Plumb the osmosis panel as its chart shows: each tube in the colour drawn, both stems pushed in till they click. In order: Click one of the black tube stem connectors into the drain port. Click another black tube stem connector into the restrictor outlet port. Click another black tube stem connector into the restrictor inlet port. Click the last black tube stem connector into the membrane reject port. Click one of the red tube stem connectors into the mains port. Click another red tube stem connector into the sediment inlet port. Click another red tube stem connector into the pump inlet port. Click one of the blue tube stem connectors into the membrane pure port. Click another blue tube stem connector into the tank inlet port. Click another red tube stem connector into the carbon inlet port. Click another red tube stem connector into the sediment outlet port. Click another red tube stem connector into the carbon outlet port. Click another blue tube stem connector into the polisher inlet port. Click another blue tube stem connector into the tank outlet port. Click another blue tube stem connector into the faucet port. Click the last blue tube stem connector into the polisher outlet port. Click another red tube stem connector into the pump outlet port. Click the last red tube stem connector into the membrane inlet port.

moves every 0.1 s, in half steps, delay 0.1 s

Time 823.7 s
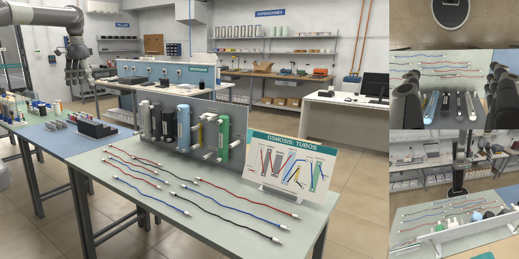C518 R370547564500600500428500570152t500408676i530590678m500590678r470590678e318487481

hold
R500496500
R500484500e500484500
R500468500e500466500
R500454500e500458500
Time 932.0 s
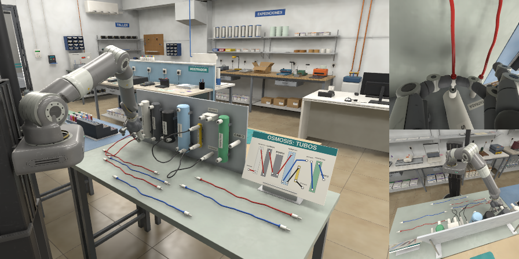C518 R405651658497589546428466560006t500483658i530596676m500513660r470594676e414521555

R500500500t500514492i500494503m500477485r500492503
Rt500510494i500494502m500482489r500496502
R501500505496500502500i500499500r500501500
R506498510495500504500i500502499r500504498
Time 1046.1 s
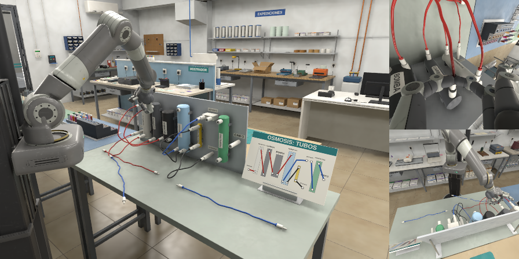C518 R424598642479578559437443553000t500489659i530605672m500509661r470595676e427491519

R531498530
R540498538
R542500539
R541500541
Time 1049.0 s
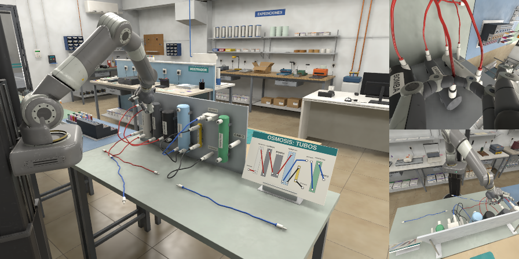C518 R424598642478578558438443554000t500488658i530605672m500509661r470595676e428492521

R545500541
R545498541
hold
R543498542
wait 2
R534498532
R525498524
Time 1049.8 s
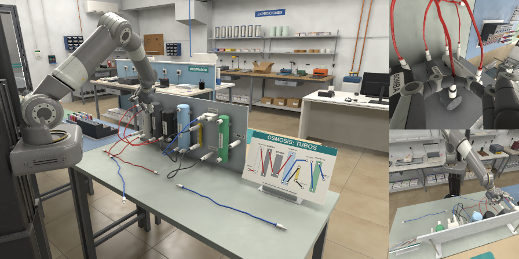C518 R425598642478578558438443553000t500488658i530605672m500509661r470595676e428492521

R517500515
R511500509
R510500506
hold
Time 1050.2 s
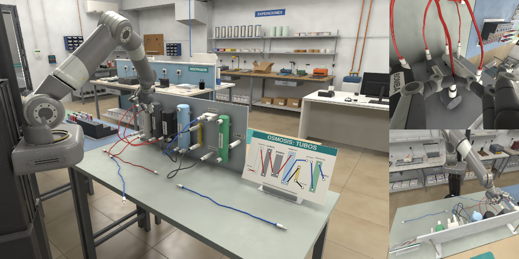C518 R425598642479578559438443553000t500488659i530605672m500509661r470595676e428491519

hold
hold
R509500505i500504498
R505500503t500513491i500505496m500480486r500504498
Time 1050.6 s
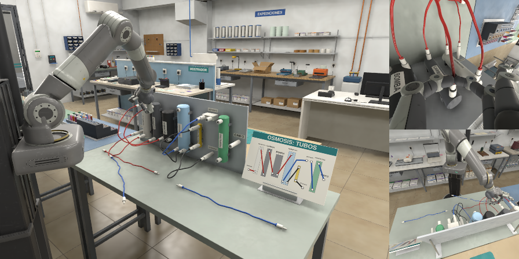C518 R425598642479578559437443553000t500489659i530605672m500509661r470595676e428491519

R503500502t500501495i500510493m500495493r500516491
R503500499t500490499i500511492m500509498r500522487
Rt500488499i500511491m500513499r500517489
R502500501499500502500t500488501m500514501r500515488
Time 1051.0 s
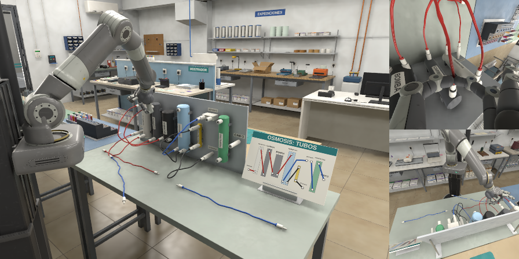C518 R424598641479578560437443553000t500487657i530615665m500509659r470608669e428490518

Rt500493500i500505496m500508501r500510491
Rt500497500i500505496m500502500
hold
Ri500505496r500501500
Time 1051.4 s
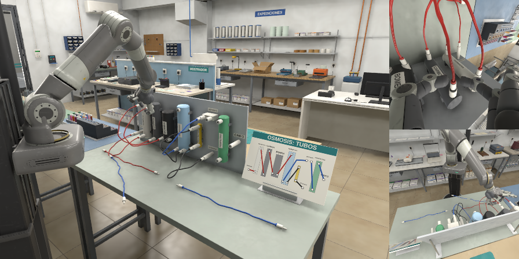C518 R425598642479578559438443553023t500476657i530619662m500522660r470623658e428491518

R506500506499500497500i500504496
R511500513498500496500
R511502516498500496500i500504496
R511502516498500496500
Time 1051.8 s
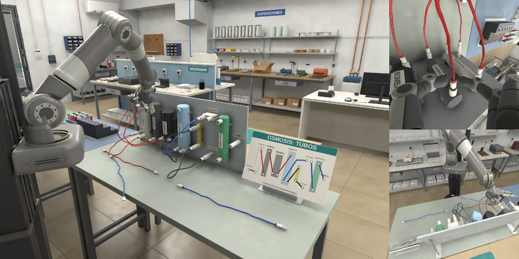C518 R426598643480579559437444554023t500475658i530621660m500522660r470625657e427491520

R510500511498500496500
R507498509r500500499
hold
Rr500501499
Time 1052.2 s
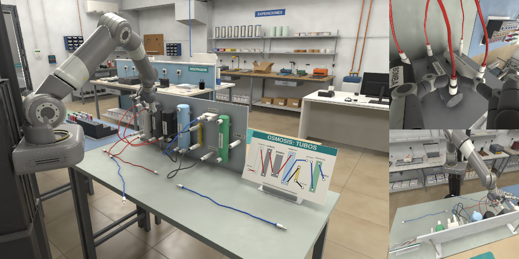C518 R428598646481580557436446554023t500475658i530622660m500522660r470624658e425492523

R500500500i500505496
hold
Rt500504500i500502498m500496500
R500498500t500505500
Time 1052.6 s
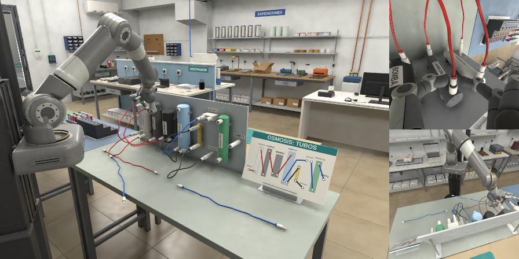C518 R428599646482580557436446554023t500475658i530625657m500522660r470625656e425492523

Rm500496500
R498498499t500504500m500496500
Rt500503500m500496500
Rt500503500m500496500
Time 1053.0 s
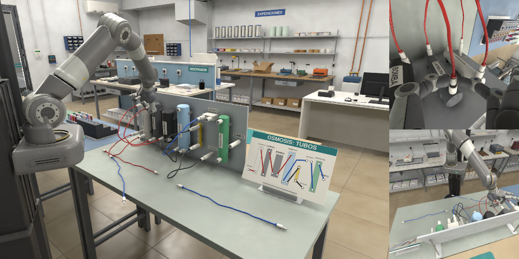C518 R428598646482580557436446554014t500480658i530624657m500517660r470625657e425492523

Rt500499500m500496500
Rt500498500m500496501
R502498501t500505497i500498501m500492496r500498502
R504500505t500514492i500494505m500481487r500493506
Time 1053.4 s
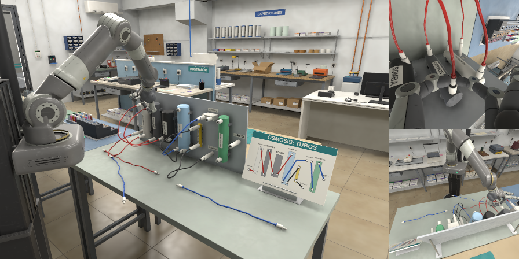C518 R428598646482580557436446554010t500480658i530624657m500513660r470625657e425492523

R509500508t500521487i500493506m500471477r500493506
R512500512t500522486i500492506m500469475r500492506
R517500515t500523486i500492506m500467475r500492506
R516500516t500523485i500492506r500492506
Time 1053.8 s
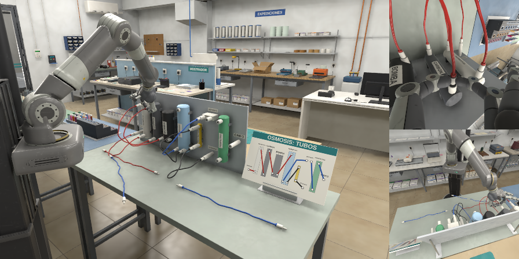C518 R428598647481580557435446554007t500482658i530617663m500512660r470618663e425492524

R516500516i500492505r500492505
R514500515i500492505r500492505
R513502513i500492505r500492505
Rt500523484i500492505r500492505
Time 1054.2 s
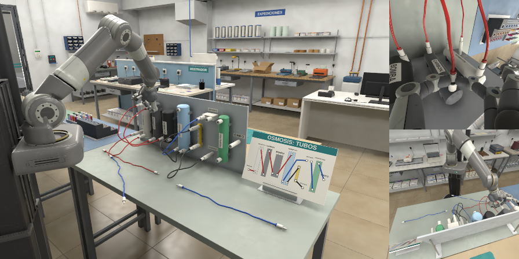C518 R430598648481580557436446554007t500482658i530607670m500512659r470608670e426493525

Ri500492504r500492504
hold
Ri500496502r500496502
Ri500497501r500496502
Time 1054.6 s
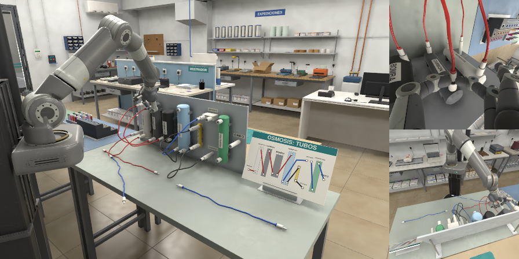C518 R430598648481580557436446554007t500482658i530598675m500512660r470598675e426494525

R512502512
R513502513
hold
hold
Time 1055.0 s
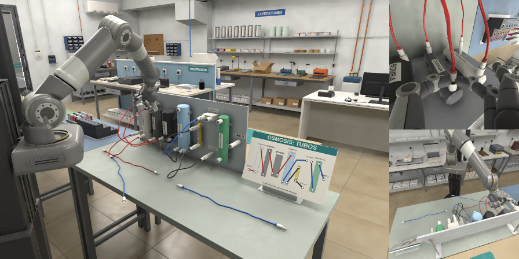C518 R430598648481580557436446555007t500482658i530595676m500512660r470595677e426494525

hold
R510502511
R506502506
R502502504501500498500
R498502499
hold
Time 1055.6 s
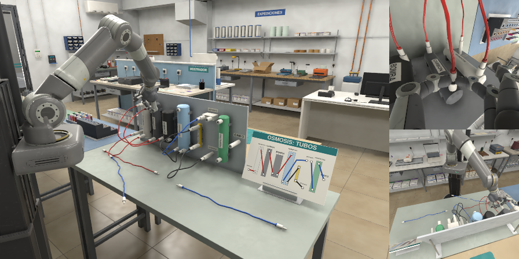C518 R430598648482580557436446555007t500482658i530595676m500512660r470595677e426493525

Rt500521485i500499501m500469476r500499500
Rt500522485
Rt500523484m500467474
Rt500518489m500474482
Rt500506497m500490495
Rt500499500i500501499m500501500
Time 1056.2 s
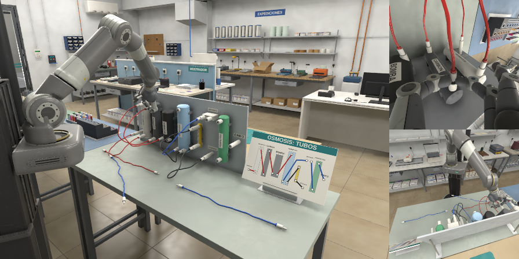C518 R430598648482580557435446554006t500483659i530594677m500512660r470594677e426493524

Rt500497500m500502500
Rt500496500m500504500
Rt500495500m500504500
Rt500495499i500513493m500507500r500514493
R500500500t500498499i500520489m500505500r500517491
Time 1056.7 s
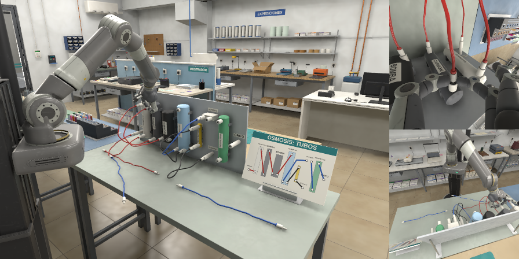C518 R429598648482580557435446554013t500479659i530595676m500515660r470594677e426493525

Ri500518490r500517490
Ri500514490r500516489
Ri500511491r500514490
Rt500501500i500509493r500511492
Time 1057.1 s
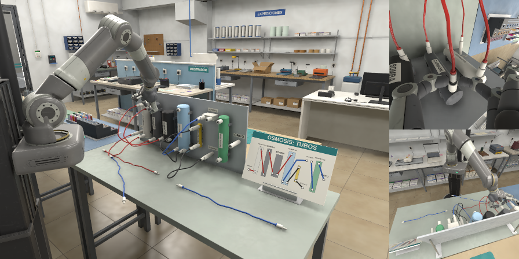C518 R429598648482580557435446554020t500477658i530615665m500520660r470613666e426493525

Ri500506495r500506495
hold
hold
R496500495r500502498
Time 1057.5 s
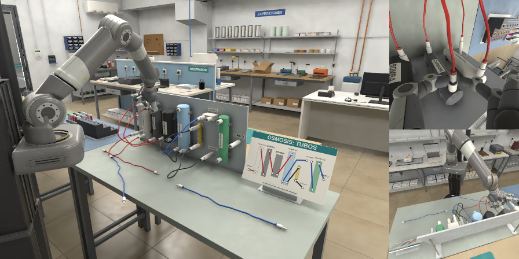C518 R429598648482580557435446554019t500478657i530622659m500520660r470623659e426493525

R493500491i500503497
R493498489i500503497r500503497
R492498490i500503497
R494500494i500503497
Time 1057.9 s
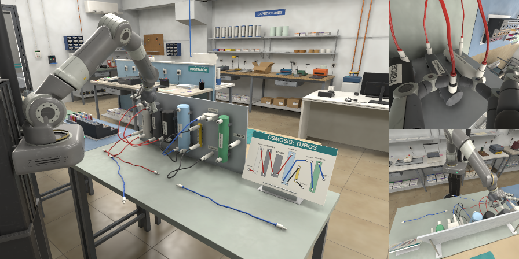C518 R428598647482580557435446554019t500478657i530619662m500520660r470622659e425492524

Ri500503497
Ri500503497
hold
Rt500504500i500508493m500496500r500502498
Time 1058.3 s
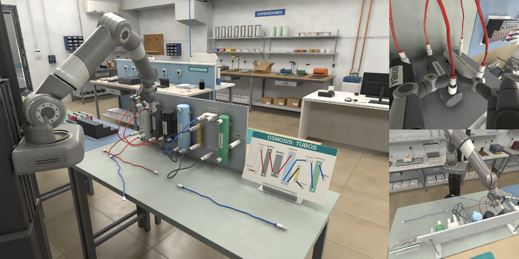C518 R428598646482580557435446554019t500478657i530616664m500520660r470622659e425492523

Rt500505500m500495500
Rm500495500
Rt500499500m500495500r500503497
Rm500495500
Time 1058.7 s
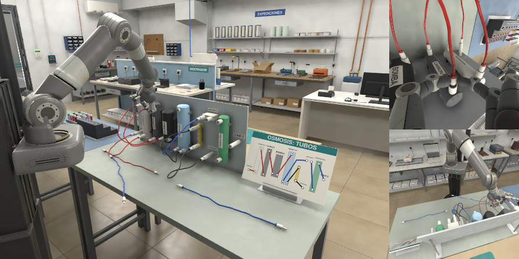C518 R428598646482580557435446554011t500481658i530620661m500516660r470621660e425492523

Ri500504496m500495500
Rt500499500m500499500
Rt500503499i500503498m500496497r500502498
Ri500501499r500501499
Rt500504499m500495498r500500499
